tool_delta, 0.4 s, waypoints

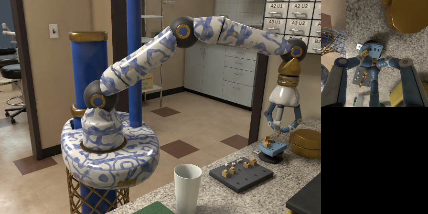R 380 369 852, -4 100 -6, 43 -3 -90, 10, tips 0 -14 133, 11 8 134, -10 5 132. Base. Camera 463, 0 32 95, 100 -1 0

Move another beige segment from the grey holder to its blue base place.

R513495512500501508490t500503498i497496498m502500499 B500500500
